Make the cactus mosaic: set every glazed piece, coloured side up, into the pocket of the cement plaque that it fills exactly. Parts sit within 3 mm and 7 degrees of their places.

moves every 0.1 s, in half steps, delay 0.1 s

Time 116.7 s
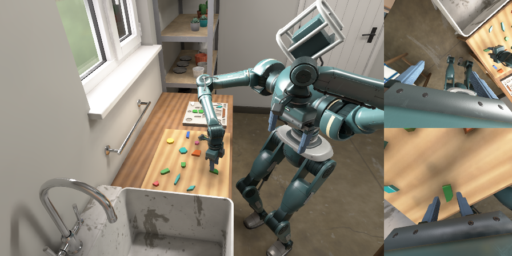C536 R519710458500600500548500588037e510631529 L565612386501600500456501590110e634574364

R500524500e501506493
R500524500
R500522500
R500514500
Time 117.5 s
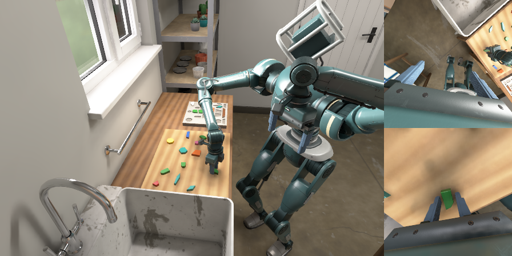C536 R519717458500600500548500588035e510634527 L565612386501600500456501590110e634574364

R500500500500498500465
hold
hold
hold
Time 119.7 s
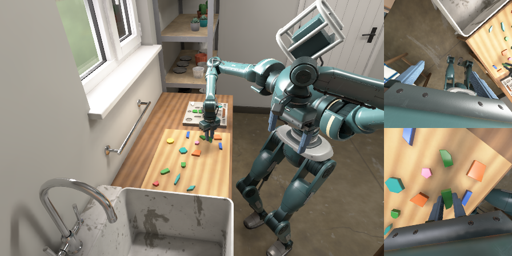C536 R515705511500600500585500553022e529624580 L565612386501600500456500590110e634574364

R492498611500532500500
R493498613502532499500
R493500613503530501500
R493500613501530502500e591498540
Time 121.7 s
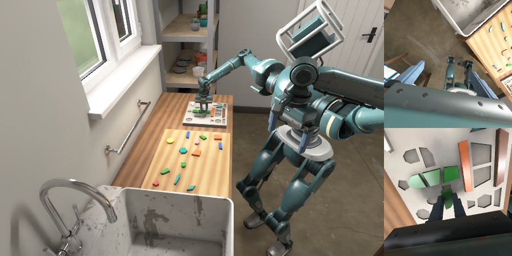C536 R511708584500600500599500486022e576622605 L565612386501600500456501590110e634574364

hold
hold
R500506500
R501512502
R501518502
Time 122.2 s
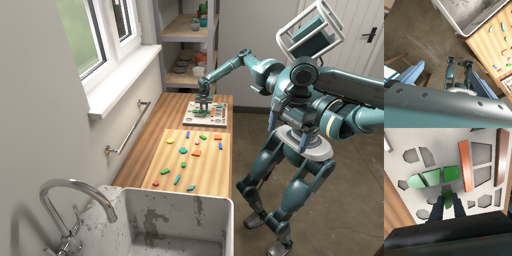C536 R511709584500600500599500486022e576622605 L565612386501600500456501590110e634574364

R501518502
R501516502
R500512500
R500510500
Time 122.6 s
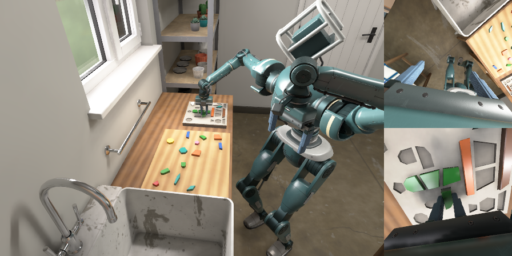C536 R511712585501600500599499486022e574622605 L565612386501600500456501590110e634574364

R500510500
R500508500
R500506500
R500504500
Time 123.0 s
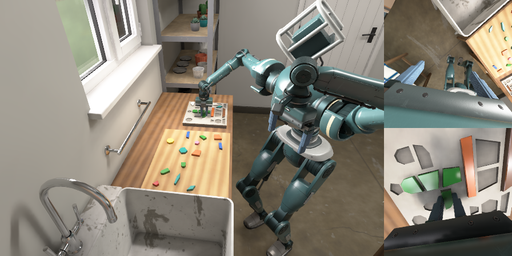C536 R511715585501600500599500486022e573622605 L565612386501600500456501590110e634574364

hold
hold
R500502500500500500513
hold
hold
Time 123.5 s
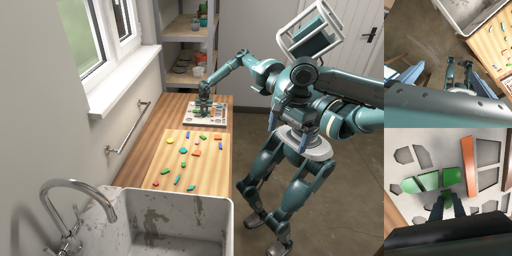C536 R511715585500600500599500486025e573622605 L565612386501600500456501590110e634574364

hold
R500494500
R500484500
R500470496500498500500
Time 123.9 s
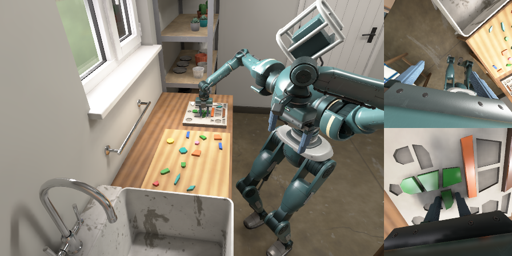C536 R511715585500600500599500486035e573622605 L565612386501600500456501590110e634574364

R499460489500496500500
R499464476500490500500e512506501
R498480461500484500500
R496492442500478500500
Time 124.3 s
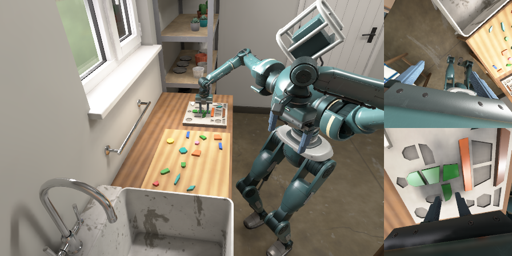C536 R511707582500600500599500490035e576622605 L565612386501600500456501590110e634574364

R496500428500472500500
R496500419500468500500
R498500414499466498500
R497500412499466498500
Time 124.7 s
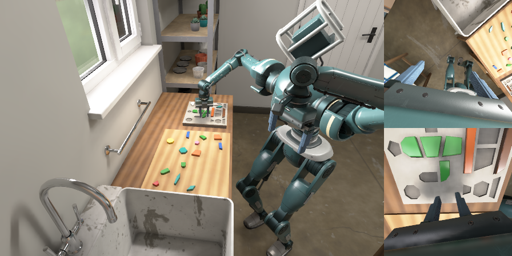C536 R510706567500600501600500510035e569622604 L565612386501600500456501590110e634574364

R497502412498466501500
R497502412498466501500
R497500412500466500500
R497500417500468500500
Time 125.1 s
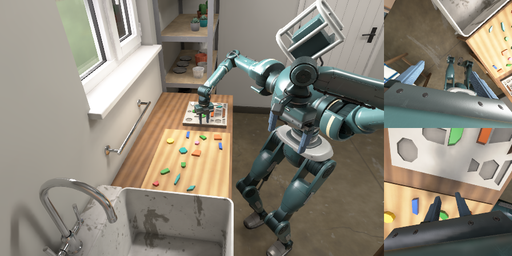C536 R509707548500600500594500535035e556622600 L565612387501600500456501590110e634574364

R496500424500472500500
R496502437499476498500
R498508452497480499500
R499512467498486501500
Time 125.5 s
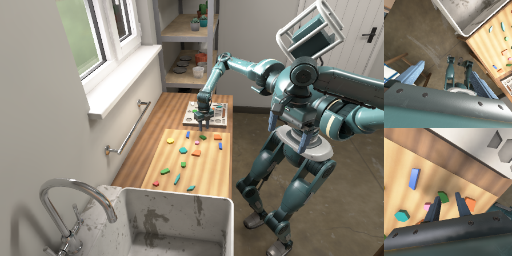C536 R509707532500600501584499555035e543623593 L565612386501600500456501590110e634574364

R500512482
R500510491500498500500
R498508496500498500500
hold
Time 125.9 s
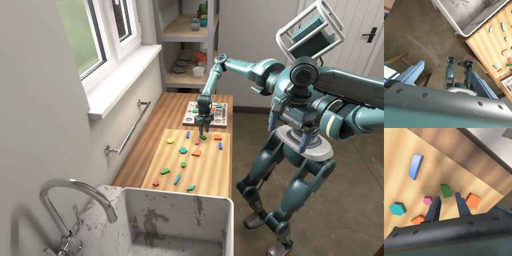C536 R509709527500600500580500560035e539624589 L565612386501600500456501590110e634574364

hold
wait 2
R498506501
R496514502500498500500e491494495
R496522502e488496490
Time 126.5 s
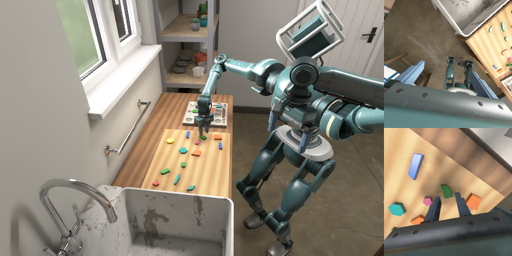C536 R508710527500600500580500561035e538625589 L565612386501600500456501590110e634574364

R496524500500498500500e489500492
R501524502e492504493
R500520500e496506496
R500514500
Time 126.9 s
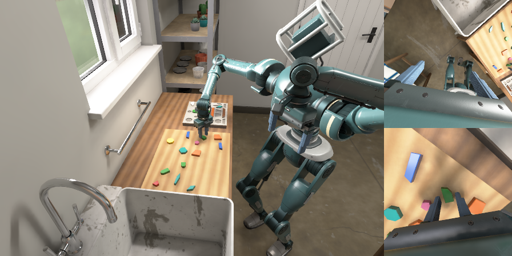C536 R508715527500600500579500562035e536624587 L565612386501600500456501590110e634574364

R500508500
R500504500
hold
hold
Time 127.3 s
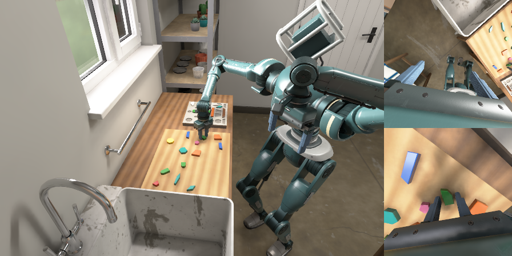C536 R508717527500600500579500562035e535625587 L565612386501600500456501590110e634574364

hold
R500500500500500500465
hold
hold
hold
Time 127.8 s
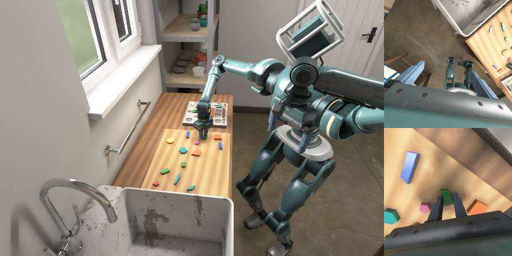C536 R508717527500600500579500562023e535625587 L565612386501600500456501590110e634574364

hold
hold
R500494500
R500482500
R500470504
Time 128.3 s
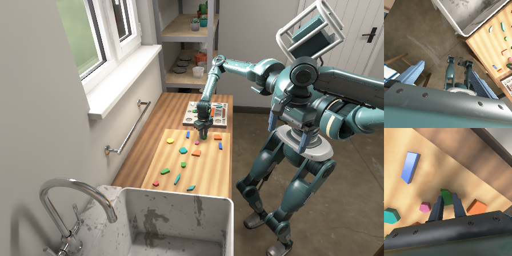C536 R508716527500600500579500562022e536625587 L565612386501600500456501590110e634574364

R499460512500502500500
R500458527500508500500
R501460547500514500500
R501470564500518500500
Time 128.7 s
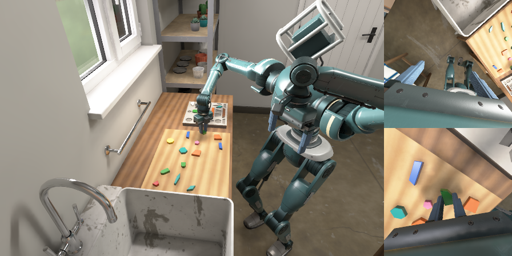C536 R508708532500600500581500558022e541623591 L565612386501600500456501590110e634574364

R501486582500524500500
R501498593502528499500
R501500597502528499500e572502529
R500500600500528500500
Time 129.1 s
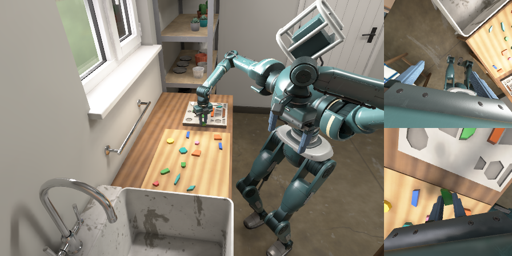C536 R508705550500600500590500543022e555622599 L565612387501600500456501590110e634574364

R500500603500530500500
R500500600502530499500
R501500602503530501500
R501500602501528502500e546504508
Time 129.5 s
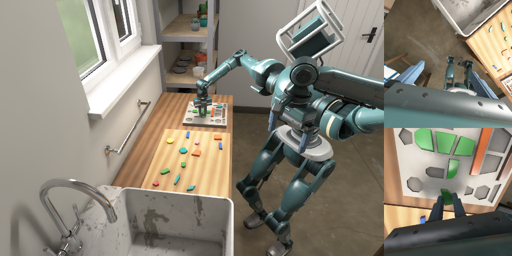C536 R508705572501600500598499521022e568622604 L565612386501600500456500590110e634574364

R500500600500528500500e537506506
R501500596500528500500e524502504
R501500591502526499500e519502502
R501500580502522499500
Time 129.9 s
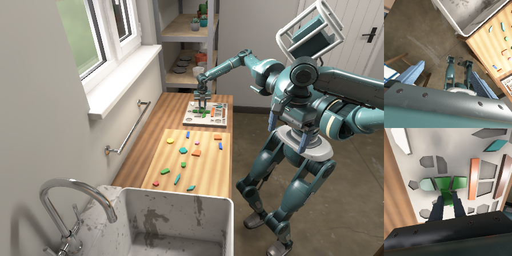C536 R508705594500600500600500500022e577623605 L565612386501600500456501590110e634575364

R502500562500518500500
R501504547501514502500
R500506531501510502500
R500508518
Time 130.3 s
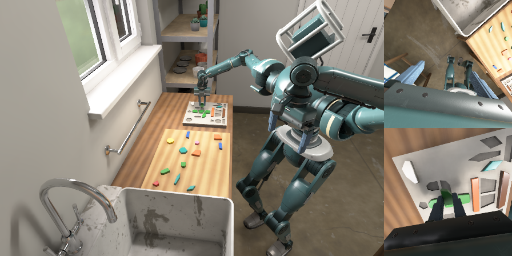C536 R508706606500600500599500487022e578623606 L565612386501600500456501590110e634574364

R499510507502502499500
R499508503
R498506501
R500504500
